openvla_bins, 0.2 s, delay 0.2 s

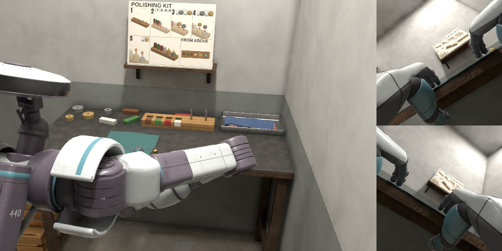R -224 172 1510, 10 5 99, 9 -99 4, 84, tips 21 6 153, 30 110 154, 5 110 154. L -411 158 1533, 8 6 100, -8 100 -5, 84, tips 21 -5 153, 30 -109 155, 6 -110 155. Base. Camera 1582, 3 -90 -43

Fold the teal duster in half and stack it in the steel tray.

129 128 134 128 128 128 180 128 128 128 128 128 128 128 128 128 129 127 135 128 128 128 180 128 128 128 128 128 128 128 128 128 128 128 128
